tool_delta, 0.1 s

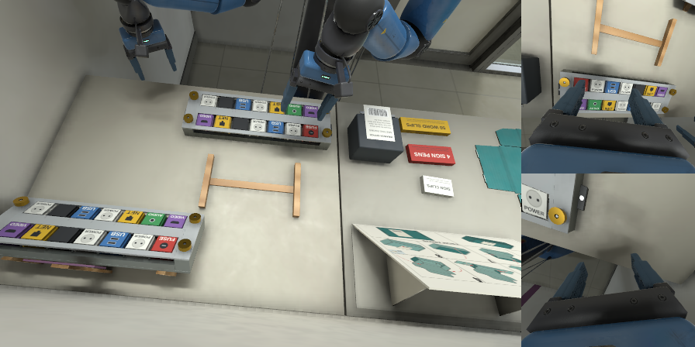R -257 552 556, 1 100 0, -90 0 -43, 80. L 125 471 375, -20 97 -14, -98 -19 10, 80. Base. Camera 644, 5 91 41, 100 -6 0

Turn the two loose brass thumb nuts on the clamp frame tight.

R497503500500499500500 L500500500 B500500500
